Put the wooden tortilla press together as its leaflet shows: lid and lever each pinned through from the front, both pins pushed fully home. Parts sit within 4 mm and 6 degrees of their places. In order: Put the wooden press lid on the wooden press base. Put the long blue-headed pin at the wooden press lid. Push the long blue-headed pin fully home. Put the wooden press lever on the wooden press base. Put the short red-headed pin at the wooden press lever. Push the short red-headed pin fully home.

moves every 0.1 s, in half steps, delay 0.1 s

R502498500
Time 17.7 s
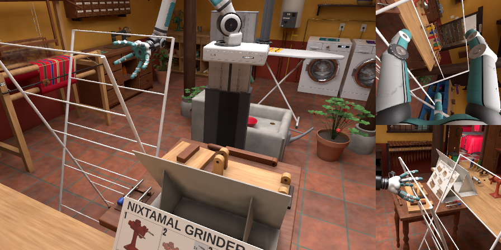C527 R427564553453521414413470540158t500410647i585472647m553573647r447573647l415472647e499458608

R512504500505494503500
R528514500511486507500
R547524505518478510500
R566530509524470515500
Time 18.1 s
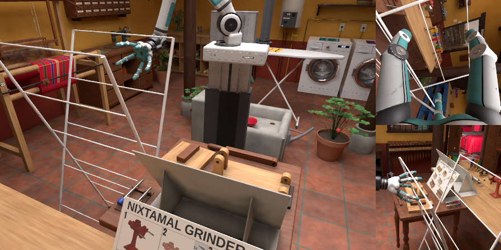C527 R433567553461526412411463528158t500410647i585472647m553573647r447573647l415472647e499458609

R577532515529464516500
R578532521531464516500
R578528523532464514500
R580526523532462514500
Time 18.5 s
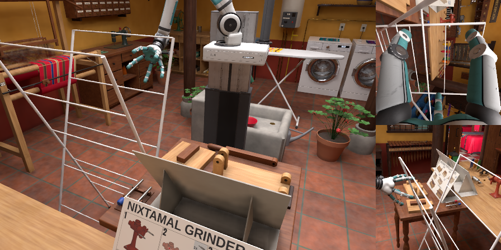C527 R451575557481543412414450495158t500410647i585472647m553573647r447573647l415472647e503455612

R581524517532462512500
R580522511534462509500
R583520500534460509500
R583520490533460507500
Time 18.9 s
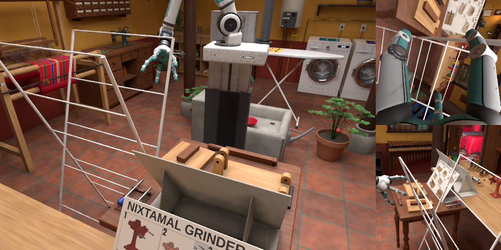C527 R469581559501563422425448458158t500410647i585472647m553573647r447573647l414472647e513449610

R582520482531462506500
R582520478529462504500
R575516473527462504500
R562512469525464507500
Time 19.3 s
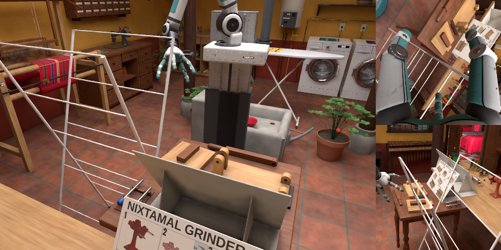C527 R487585555518579441444458428158t500410647i585472647m553573647r447573647l414472647e522446603

R557512464526464511500
R561514459526462514500
R562514455527462518500
R562516453527464520500
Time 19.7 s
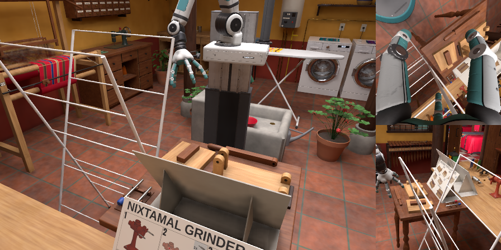C527 R501589547522591465472471409158t500410647i586472647m553573647r447573647l414472647e530444597

R556514452521468523500
R548510453512472525500
R537506460505478522500
R524502472502484516500
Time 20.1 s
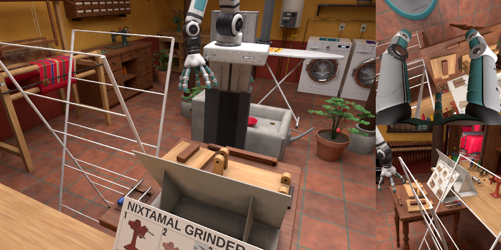C527 R511592536510597479497480402158t500410647i586472647m553573647r447573647l414472647e536444591

R514500484499488508500
hold
hold
hold
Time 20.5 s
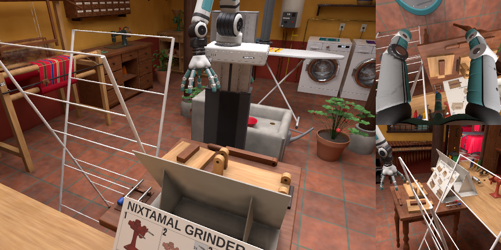C527 R513592534508598480503480402158t500410647i586472647m553573647r447573647l414472647e537444590

hold
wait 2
R499498504
hold
hold
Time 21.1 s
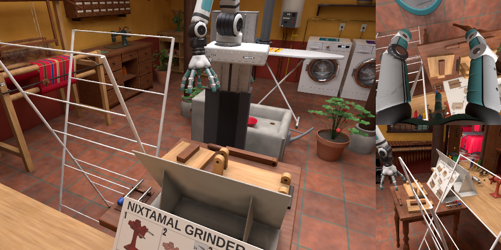C527 R513592534508598480503479402158t500410647i586472647m553573647r447573647l414472647e537444591

hold
B503502500
B511506500
B522512500
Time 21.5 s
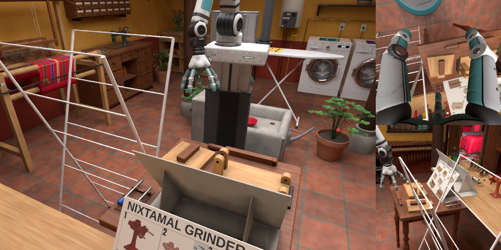C527 R513592533508598479503479402158t500410647i586472647m553573647r447573647l414472647e538444588

B532517500
B539521500
B543524500
B544525500
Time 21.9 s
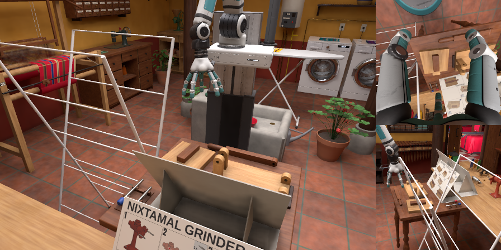C527 R516592514508598480503479402158t500410647i586472647m553573647r447573647l414472647e541444570

B541523500
B535519500
B527514500
B516509499
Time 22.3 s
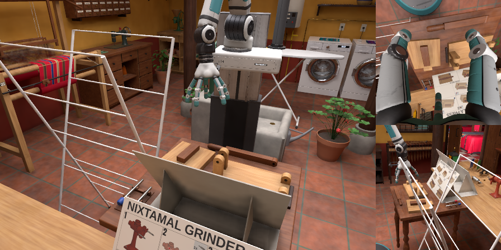C527 R519592495508598480503480402158t500410647i586472647m553573647r447573647l414472647e544444552

hold
hold
hold
hold
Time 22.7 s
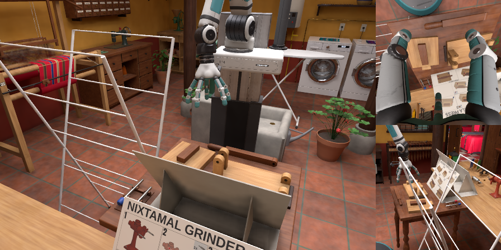C527 R519592495508598479503479402158t500410647i586472647m553573647r447573647l414472647e544444551

hold
hold
R500498502
hold
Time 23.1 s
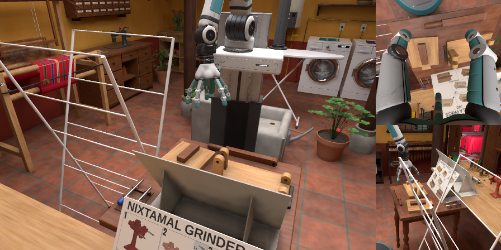C527 R519592494508598480503479402158t500410647i586472647m553573647r447573647l414472647e544444551

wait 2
Ri501500500l499500500
Ri506498497l494498497
Ri513496493l487496493
Ri517494490l483494490
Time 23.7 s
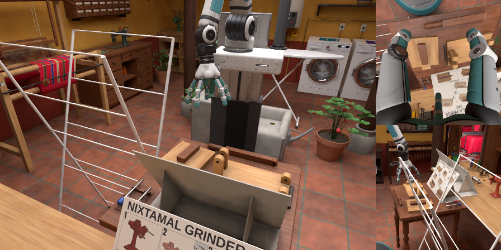C527 R519592494508598480503479402158t500410647i591471644m553573647r447573647l409470644e544444551

Ri520493487l480493487
Ri515495489l485495489
Ri510497492l490497492
hold
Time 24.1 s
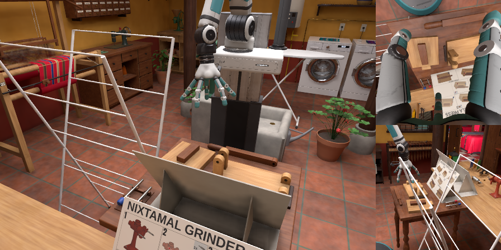C527 R519592495508598480503479402158t500410647i610464631m553573647r447573647l390464631e544444551

hold
R483504492500490502500t500502500m499498500r501498500
R467510482503476504500t500506500m497495500r503495500
R460512477505462507500t500509500m495493500r505493500
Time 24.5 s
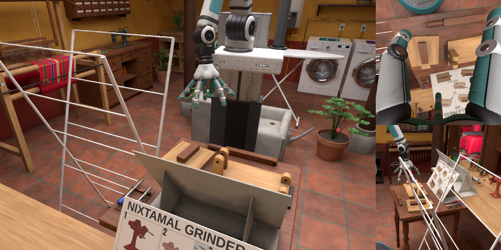C527 R516593493508598481512480403158t500413647i613463629m551570647r449570647l387463629e542445548

R460510475506448511500t500510500m494492500r506492500
R462510477508442513500t500509500m494492500r506492500
R462510477508440513500t500507500m494492500r506492500
R465510479510440511500t500506500m494491500r506491500
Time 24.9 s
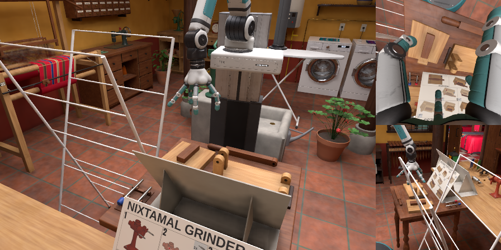C527 R507596487506599490553489416133t500425647i613463629m544560647r456560647l387463629e536449540

R465512479510442511500t500505500m493491500r507491500
R467512480507450509500t500506500m493491500r507491500
R471512484507460507500t500507500m493491500r507491500
R476512487505474505500t500508500m494491500r506491500
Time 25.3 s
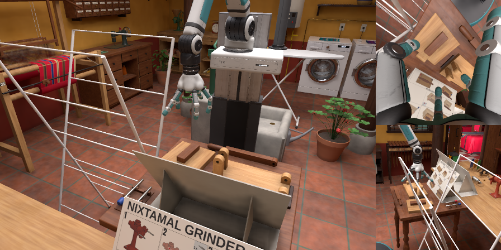C527 R500599483502600499582498442110t500432647i613463629m536549647r464549647l387463629e532454533

R480512491503486504500t500508500m494491500r506491500
R487506496t500508500m493491500r507491500
Rt500508500m493491500r507491500
Rt500508500m493490500r507490500
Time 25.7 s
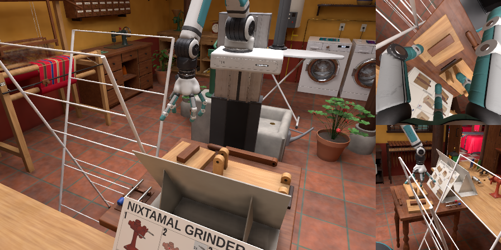C527 R497601481500600500585500448086t500442647i613463629m528539647r472539647l387463629e530455530

Rt500509500m493490500r507490500
Rt500510500m497495500r503495500
Rt500511500m497496500r503496500
Rt500511500
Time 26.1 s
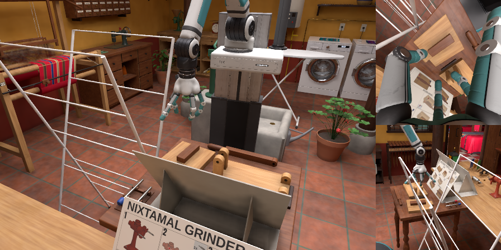C527 R497601481500600500585500447065t500454647i613463629m523531647r477531647l387463629e530455530

R500500502t500502499m498497499r502497499
R500508502t500511496i498501502m493491496r507491496l502501502e500510498
R500522502t500503500i499500500m500500499r500500499l500501500e500524500
R500534502t500503499m499498499r501498499l501500500e502536500
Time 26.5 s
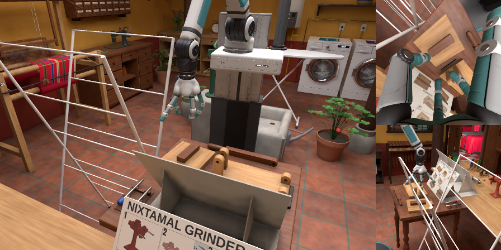C527 R497603481500600500585500447048t500465645i611464631m518525645r482525645l388464630e530458530

R500544502t500510497i498501502m496494498r504494498l502500502e500542498
R500552502t500500501i502500499m502503502r498503502l499499499e495548493
R500546502t500498502m503504502r497504502e497544494
R498538502m504506502r496506502e500540500
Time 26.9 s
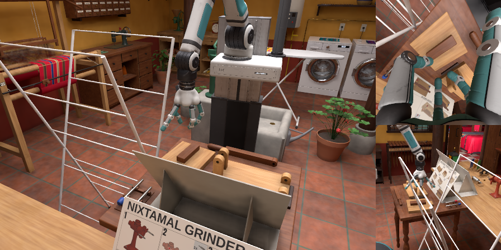C527 R497614481500600500585500447050t500466646i613464630m519526646r481526646l388464630e530468529

R498536502l498500498e502540502
R500540502e500542500
R500538502e500540500
R500536502l497499497e502538500
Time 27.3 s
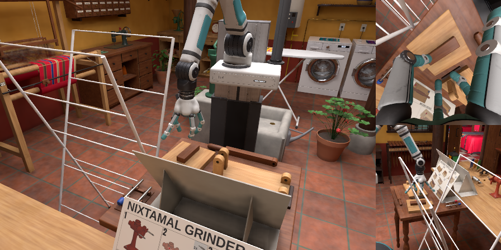C527 R497623481500600500585500447055t500464647i613464629m521529647r479529647l389464631e530477529

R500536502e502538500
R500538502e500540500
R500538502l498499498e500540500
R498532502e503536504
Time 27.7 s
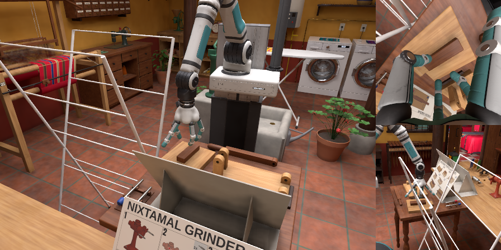C527 R497632481500600500585500447056t500464647i613464629m521529647r479529647l388464630e530486529

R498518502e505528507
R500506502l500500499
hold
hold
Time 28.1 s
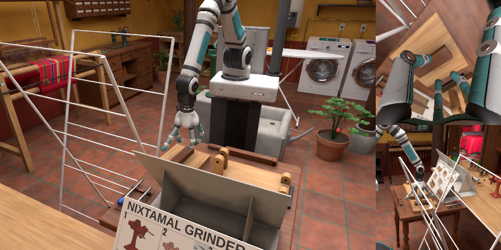C527 R497634481500600500585500447056t500464647i613464629m521529647r479529647l389464631e531489531

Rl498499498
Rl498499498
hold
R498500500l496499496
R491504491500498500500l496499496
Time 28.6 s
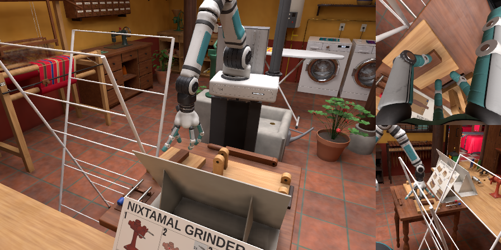C527 R497635481500600500585500447056t500464647i613464629m521529647r479529647l390464632e530489530

R481508480
R473512469
R469516466
R469524468500498502500
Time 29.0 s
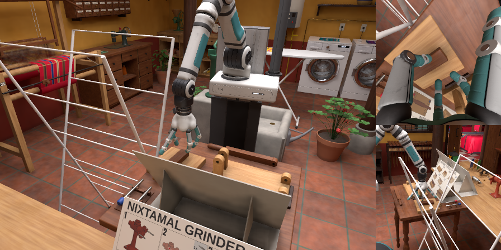C527 R492637476500600500585500448056t500464647i613464629m521529647r479529647l390464631e527494525

R474530471
R483534482
R493532493
R498524498
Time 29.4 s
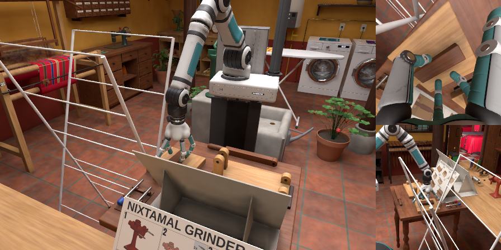C527 R488644470500600501586501449056t500464647i613464629m521529647r479529647l390464631e522500520

R500516500
R500508502
hold
hold
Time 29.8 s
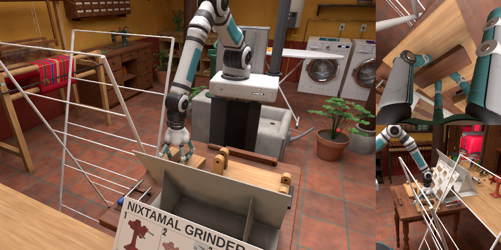C527 R487647470500600501586501449056t500464647i613464629m521529647r479529647l390464631e522502518

R500494502
R500480502
R500464502
R498456500
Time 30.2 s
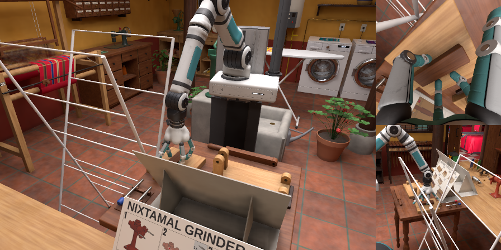C527 R487643470499600500586501449056t500464647i613464629m521529647r479529647l390464631e523499520

R496462499
R493486495
R493512493500500498500
R495530497
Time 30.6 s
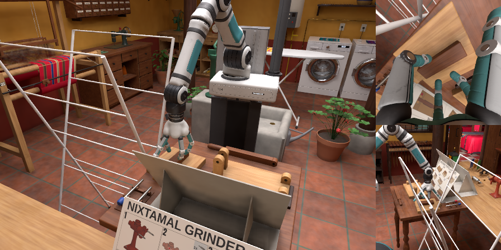C527 R486640469500600500586500449056t500464647i613464629m521529647r479529647l390464631e523499521

R498536500498500500500
R500530502
R500520502
hold
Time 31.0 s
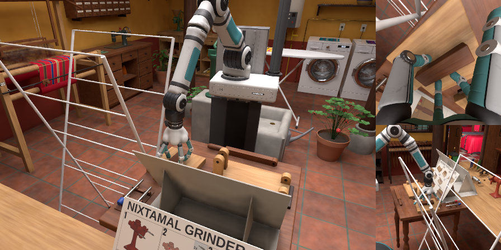C527 R486647468500600500586500449056t500464647i613464629m521529647r479529647l390464631e521502518

hold
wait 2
Rt500504500m498497500r502497500l498499498
Rt500507500m496494500r504494500
Rt500510500m494492500r506492500
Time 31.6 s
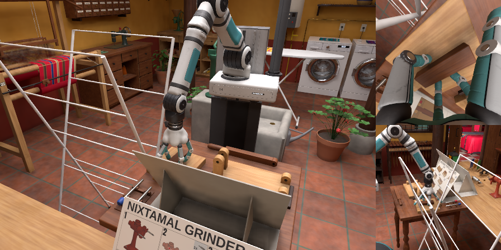C527 R486647468500600500586500449052t500466647i613464629m520528647r480528647l390464631e521502518

Rt500510500m497496500r503496500
Rt500503498i499500501m497496498r503496498l499500499
Rt500511493i497501503m494490494r506491494l501501501
Rt500518488i494502505m489484490r511484490l504501504
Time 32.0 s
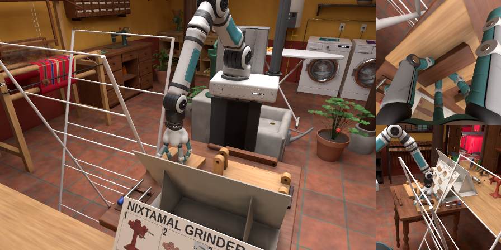C527 R486647468500600500586500449043t500472647i612464630m517525647r483525647l390464632e521502518

Rt500520489i492502506m490484491r510484491l506502505
R500484502t500521489i494502505m491483492r508483492l506502505
R500462502i494502505m493483492l505502504
R504436499500496500500i494502504m495483493r506483493l505502503
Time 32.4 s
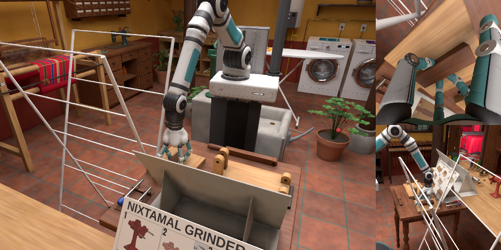C527 R486646468500600500586500449037t500473645i605466636m513523645r486523645l396466637e522501520

R512412496500488500500i494502504r505483492l503501502
R525404492500480500500t500522488i495501503l503501502
R541410488500470500500i494502504m496483492r504483492l505502503
R552422482500462500500
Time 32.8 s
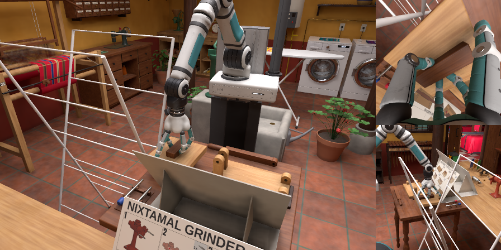C527 R490628467500600500591500459037t500473646i598468641m514523645r486523645l400468640e531491528

R556434480500460500500
R560444481500458498500m497482492r503482492l504501502
R562450481502456498500
R566454479500456500500
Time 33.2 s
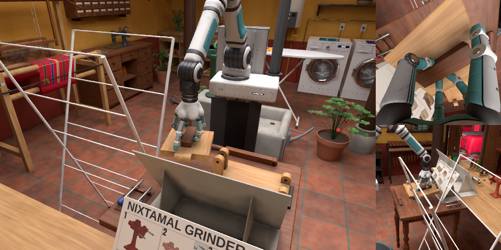C527 R503614462500600500599500490037t500473646i594470644m514523645r486523645l406470643e539485532

R569458476500456500500i500500499m498482492r502482492l503501501
R571462476500458500500
R571468476500458498500i499500500m498481492r501481492l503501501
R572474478500456498500i496501502m499481492
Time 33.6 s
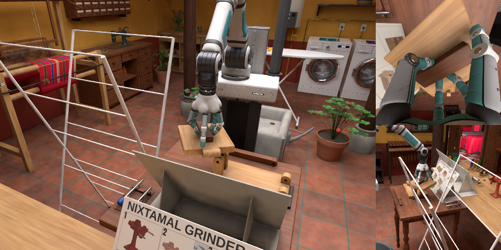C527 R519607456499600500597501523037t500473646i593470643m514522645r486522645l410471644e546483534

R573478475500456500500
R575484475500458500500
R575492475500458498500
R575500475500458498500m500482493r500482493
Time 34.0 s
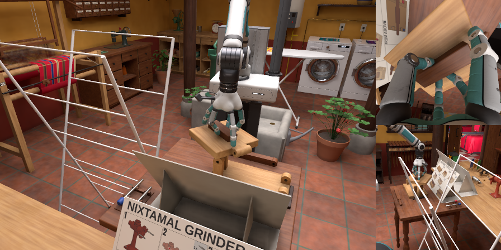C527 R536603450499600500584500554037t500472646i590471645m514522645r486522645l411471645e552483533

R574508477500456498500
R572520478500458498500
R568534478498458500500m501481493r499482493
R560552481498462500500
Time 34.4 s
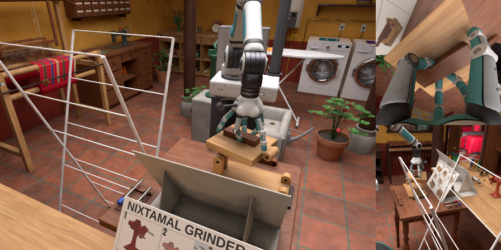C527 R552608444500600501562500579037t500472646i589471645m514522645r486522645l411471645e557486526

R546566485500470498500
R531570492500480498500
R516560498498490498500m502481492r498481493
R504542501498496500500
